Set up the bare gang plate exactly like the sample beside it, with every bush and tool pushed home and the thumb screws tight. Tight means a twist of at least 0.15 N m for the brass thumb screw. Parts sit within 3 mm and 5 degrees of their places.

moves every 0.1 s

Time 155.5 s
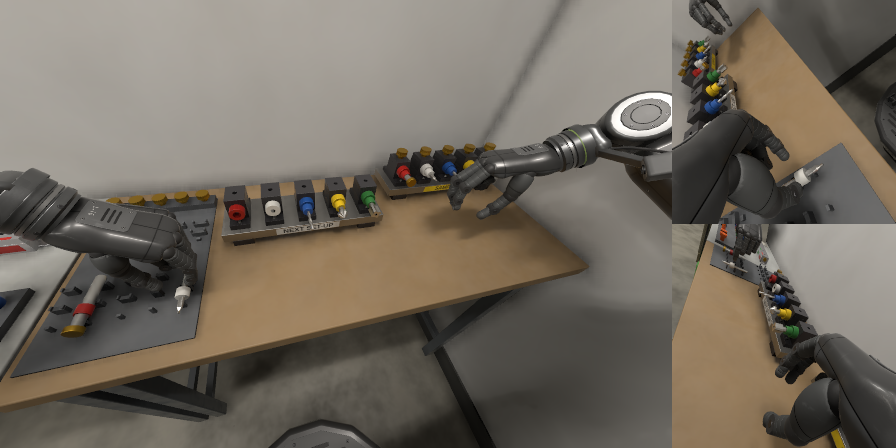C546 R568567329473596493406475522040t515519625i523574625m506575625r490540566l479539560e631553263 L445577291500600501403500476015t515475624i515432625m506456574r490460566l479461560e371548233 E485531

L499508500499500500500e500499500
L498516500499501501500
L499519499
L499517498
L499510499
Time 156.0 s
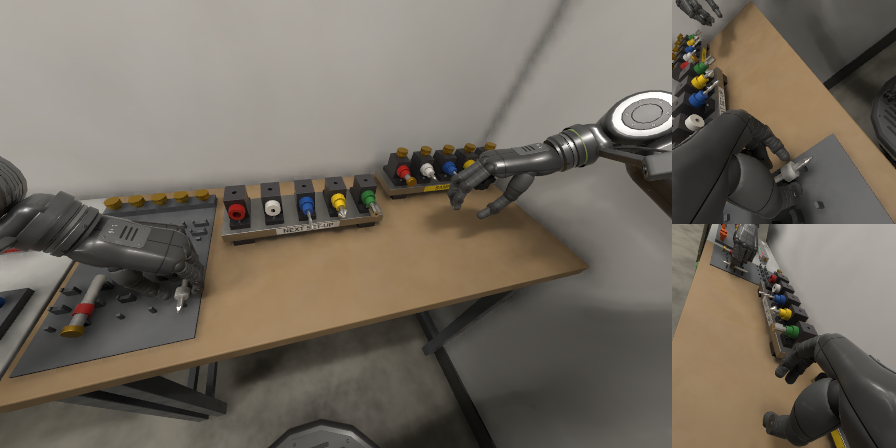C546 R568567329473596493406475522040t515519625i523574625m506575625r490540566l479539560e631553263 L445585291499600499403499477015t515475624i515432625m506456574r490460566l479461560e371550232 E485531

hold
L500499499
Lt500497500i500502500
Lt500494500i500504500
hold
Lt500495500i500504500
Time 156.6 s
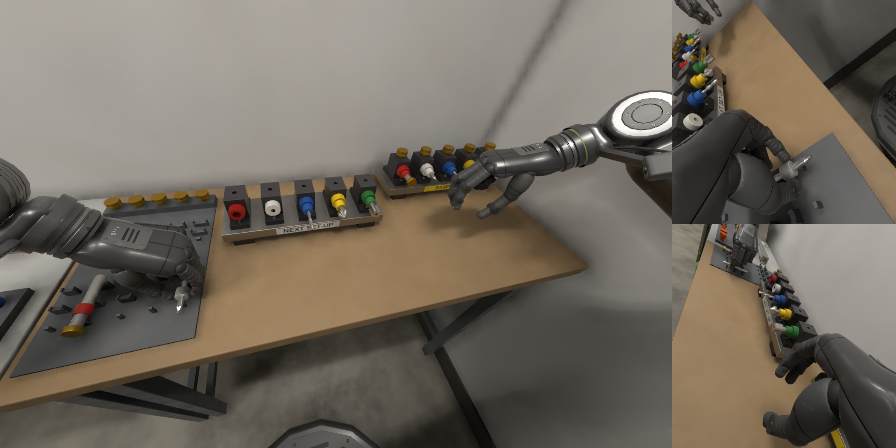C546 R568567329473596493406475522040t515519625i523574625m506575625r490540566l479539560e631553263 L445585291499600500403499477009t515469624i515435625m506456574r490460566l479461560e371550232 E485531

Lt500496500i500504500
Lt500496500i500504500
Lt500501500i500505500
Lt501494498i501506498m500500499
Lt501487496i502512496m500500497r500500497l500500497
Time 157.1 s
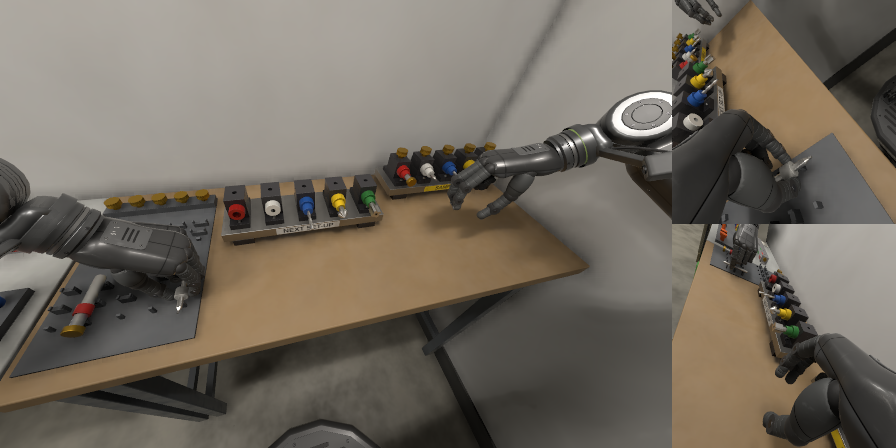C546 R568567329473596493406475522040t515519625i523574625m506575625r490540566l479539560e631553263 L445585291499600500403499477006t515468625i516439625m506456574r490460566l479461559e371550232 E485531

Lt502479493i503516494l501500497
Lm500500497r500500497
Li503517494m500500497r500500497l501499498
Li502517494m500500497l501499498
Lm500500497r500500497l500500498
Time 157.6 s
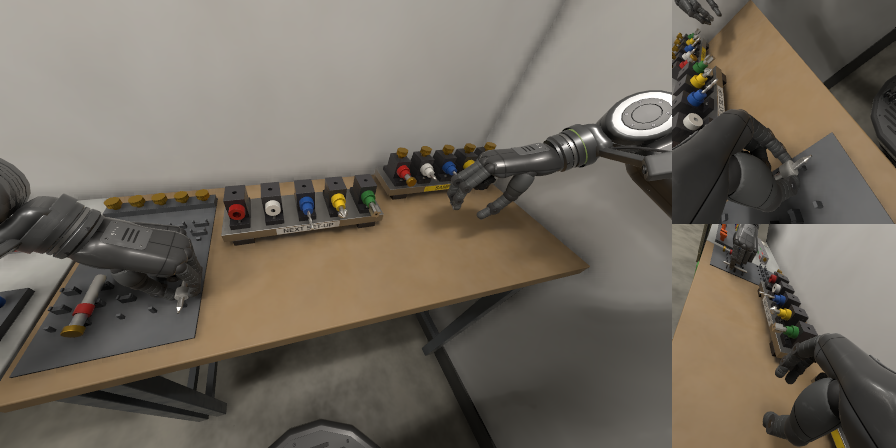C546 R568567329473596493406475522040t515519625i523574625m506575625r490540566l479539560e631553263 L445585291499600500403499477004t515467624i516439625m506456569r490460561l479460555e371550232 E485531

Lm500500497r500500497l500500498
L499497499
L499490499m500500497r500499497l500499498
L502481500
L513475506m500500497l500499498
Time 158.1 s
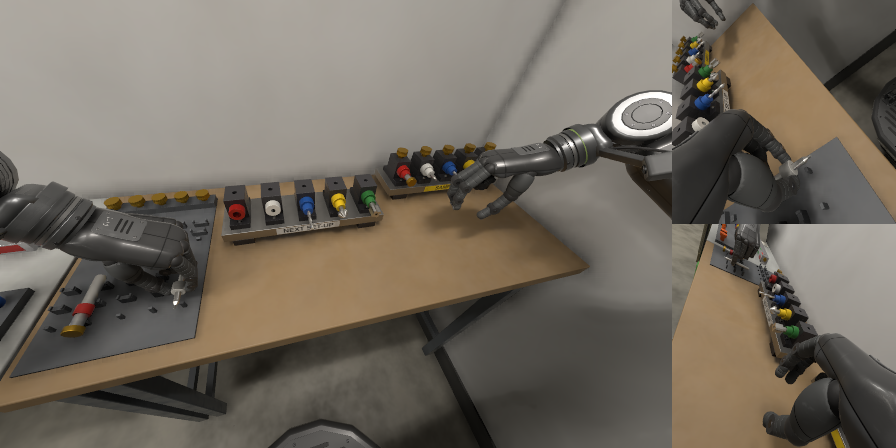C546 R568567329473596493406475522040t515519625i523574625m506575625r490540566l479539560e631553263 L446580292499600500403499477004t515467624i515439625m506456565r490459557l479459552e371549233 E485531

L526473512
L537479518m500499498r499499499l500499499e520486538
L543487522501499500500e524485539
L546494522e527488539
L545498522502499499500r500498499e529493537
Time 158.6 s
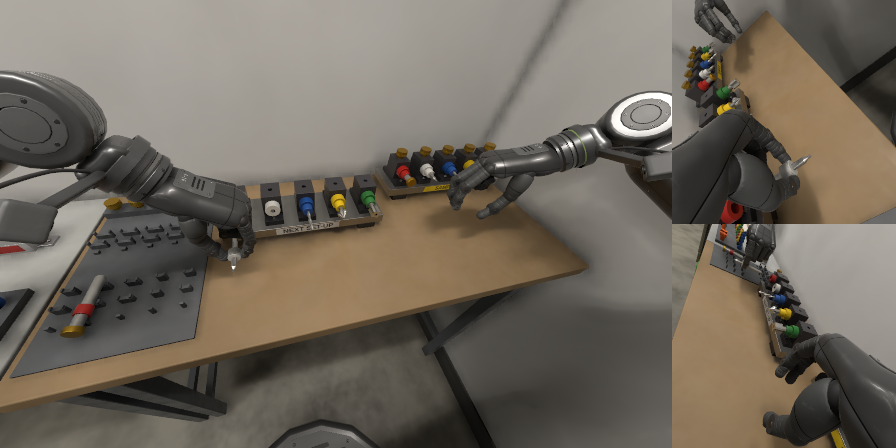C546 R568567329473596493406475522040t515519625i523574625m506575625r490540566l479539560e631553263 L468573303499600500403499476005t515467624i515439625m506455563r490458556l478458551e382542252 E485531

L538500521502499499500e527496531
L528500519e524495524
L516500517e516499516
L505499515501499500500
L500499509
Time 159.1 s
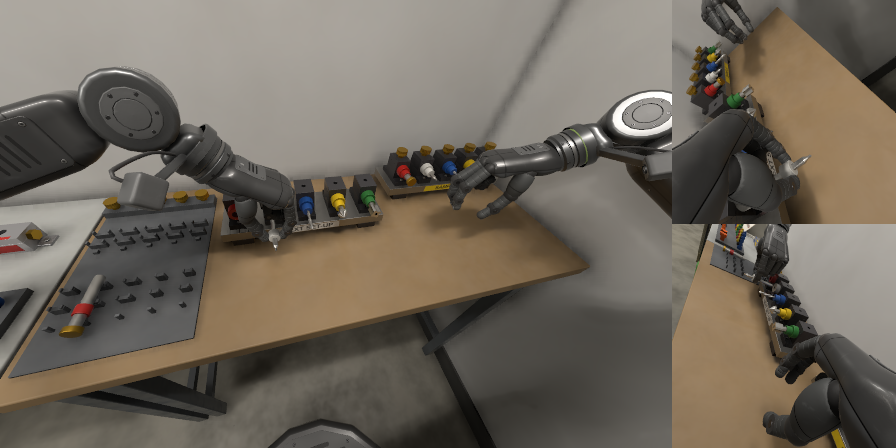C547 R568567328473596493406475522040t515519625i523574625m506575625r490540566l479539560e631553262 L478573313499600501403499475005t515467624i515439625m506455563r490457556l478458551e393540263 E485531

hold
hold
hold
L498499500500502499500
L498500501499504499500
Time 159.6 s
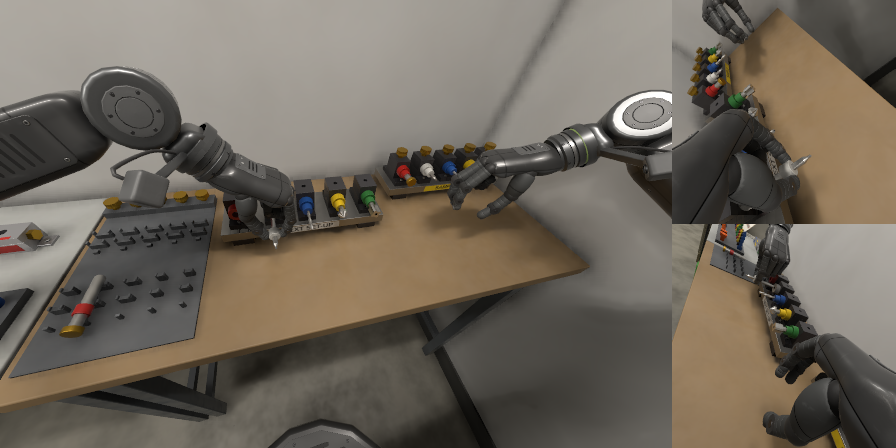C546 R568567329473596493406475522040t515519625i523574625m506575625r490540566l479539560e631553262 L478573313500600501403500476005t515467624i515439625m506455563r490457556l478458551e393541264 E485531

L498500501
L499499502499502500500
L498498503500501500500
L498499503
hold
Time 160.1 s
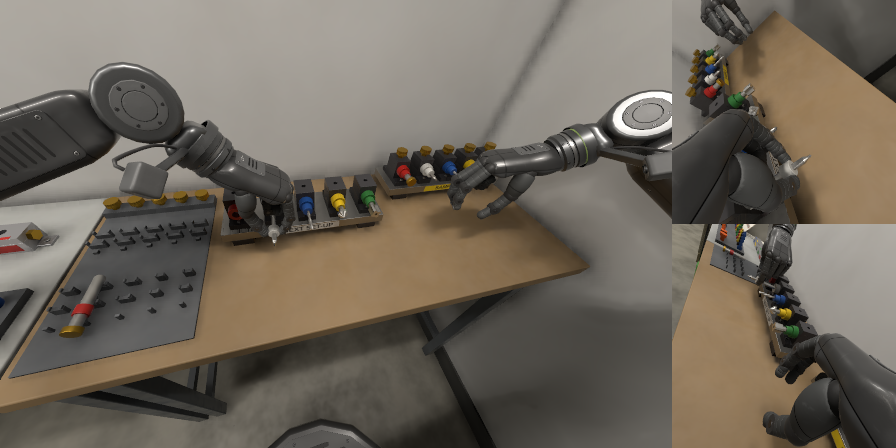C546 R568567329473596493406475522040t515519625i523574625m506575625r490540566l479539560e631553262 L477573315500600500402500479005t515467624i515439625m506455563r490457556l478458551e394542265 E485531

hold
hold
L498498505
L496498512
L495499516
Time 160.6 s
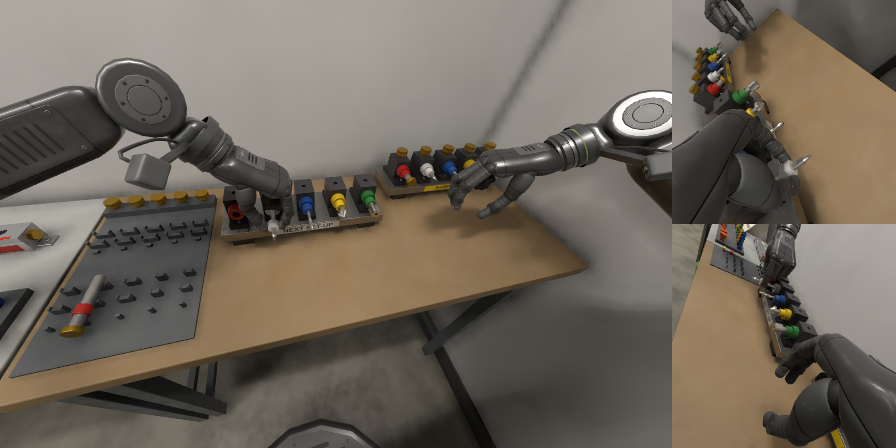C546 R568567329473596493406475522040t515519625i523574625m506575625r490540566l479539560e631553262 L476573319500600500402500479005t515467624i515439625m506455563r490457556l478458551e395542266 E485531

L496499516
L496499515
L495499514
L496499510
L497499507t501486496i502513496
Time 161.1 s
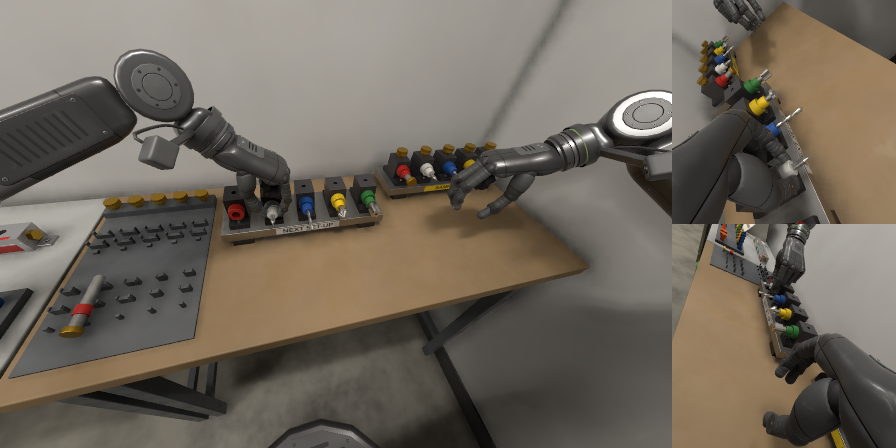C547 R568567328473596493406475522040t515519625i523574625m506575625r490540566l479539560e631553262 L475573326500600500402500479005t516467624i515439625m506455563r490457556l478458551e399543269 E485531

Lt501495499i501505499
Lt499500500i500499500
L499499501t499501500i500499500
Lt498502500i499498500
Lt498502500i499498500
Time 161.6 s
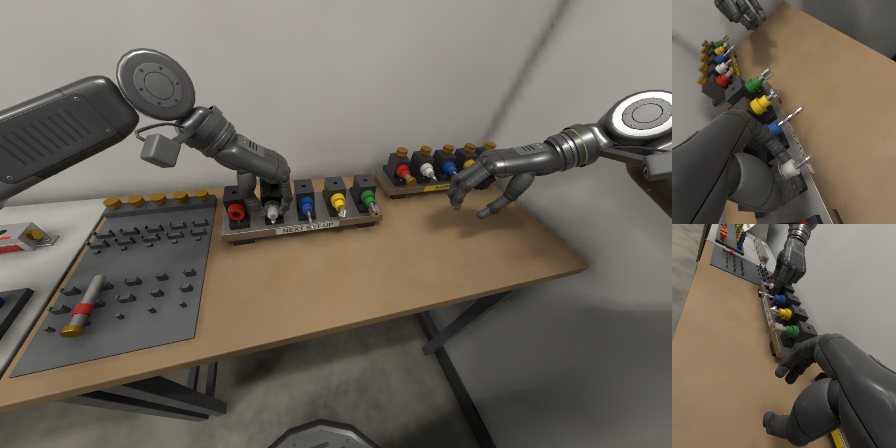C546 R568567329473596493406475522040t515519625i523574625m506575625r490540566l479539560e631553262 L475573327500600500402500479008t517469625i515436626m506455563r490457556l478458551e399543269 E485531

Lt498507500i500494500m500500502r500501501l500501501
Lt498507499i500493499m500499504r500501502l500500503
Lt498507499i500494499m500500505r500502506l501502505
Lt499502500i500499500m500502508r500501504l500501503
Lm500502507r500501506l501502505
